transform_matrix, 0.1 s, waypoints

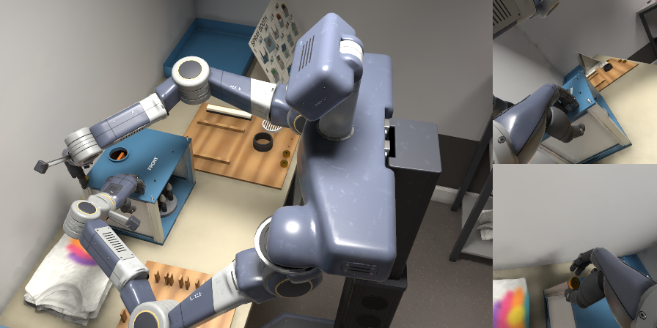R 679 -120 1013, 0 0 -100, 69 -73 0, 37, tips 14 20 124, 24 72 126, 6 71 125, -10 41 65, -22 39 60. L 512 -86 1001, -5 -42 -91, 12 90 -42, 34, tips 15 -22 124, 21 -71 125, 4 -71 126, -12 -72 121, -27 -73 109. Base. Camera 66 735 2055, 13 -68 -72, -98 -18 0
right matrix: 0.726 0.688 0.004 0.679 0.688 -0.726 0.001 -0.120 0.003 0.002 -1.000 1.013; gripper: 0.037; thumb: 0.014 0.020 0.124; index: 0.024 0.072 0.126; middle: 0.006 0.071 0.125; ring: -0.010 0.041 0.065; little: -0.022 0.039 0.060
left matrix: -0.991 0.124 -0.051 0.512 0.133 0.898 -0.420 -0.086 -0.006 -0.423 -0.906 1.001; gripper: 0.034; thumb: 0.015 -0.022 0.124; index: 0.021 -0.071 0.125; middle: 0.004 -0.071 0.126; ring: -0.012 -0.072 0.121; little: -0.027 -0.073 0.109
base: 0.000 0.000 0.000

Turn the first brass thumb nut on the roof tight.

right matrix: 0.415 0.910 -0.006 0.673 0.910 -0.415 -0.002 -0.122 -0.004 -0.005 -1.000 1.012; gripper: 0.035; thumb: 0.015 0.022 0.124; ring: -0.010 0.041 0.066; little: -0.021 0.039 0.060
left matrix: -0.991 0.123 -0.057 0.512 0.136 0.903 -0.407 -0.085 0.001 -0.411 -0.912 0.994; gripper: 0.032; thumb: 0.015 -0.023 0.124; middle: 0.004 -0.067 0.126; ring: -0.012 -0.071 0.121
base: 0.000 0.000 0.001
